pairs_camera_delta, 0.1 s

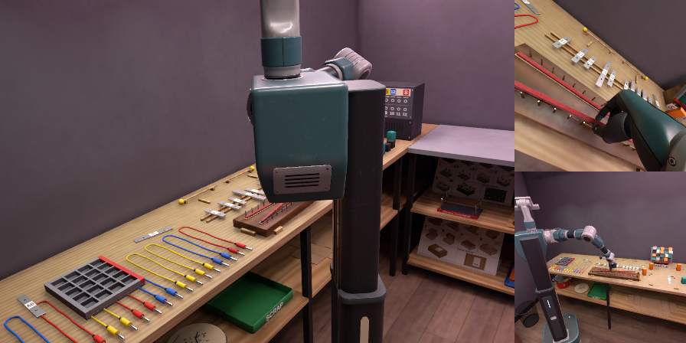R 150 67 1545, 8 96 26, -76 -11 64, 0, tips 16 38 124, 16 58 126, 7 44 68, -10 42 60, -21 41 54. Base. Camera 670, -6 -94 -34

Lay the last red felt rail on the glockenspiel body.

position x=-1 y=+0 z=+1 rotation rx=-0.1 ry=-0.5 rz=-0.1 thumb thumb_x=+1 thumb_y=+6 thumb_z=-2 index index_x=+0 index_y=-6 index_z=-2 middle middle_x=+0 middle_y=+0 middle_z=-1 ring ring_x=+0 ring_y=+0 ring_z=+0 little little_x=+0 little_y=+0 little_z=+0 | base forward=+0 left=+0 turn_left=+0.0
